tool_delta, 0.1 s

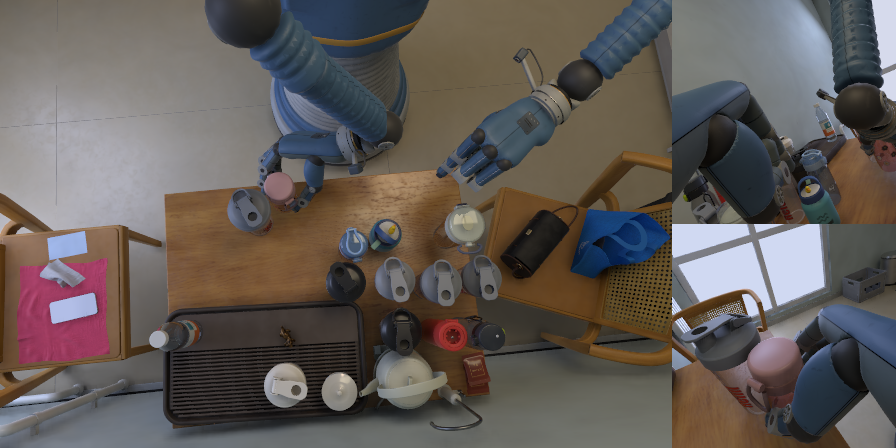R -115 1114 270, -38 72 -58, -84 0 54, 58, tips 27 33 198, 37 116 200, 7 118 200, -22 111 194. L 260 958 286, -56 74 -36, 52 66 54, 0, tips 37 -70 129, 32 -77 198, 10 -70 119, -18 -64 107. Camera 1205, 2 98 17, 100 -2 0

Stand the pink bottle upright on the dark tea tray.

R517495470500500500485t502521496i499487498m500490498r500500500 L500500500t500499500i500500500m500500500r500500500
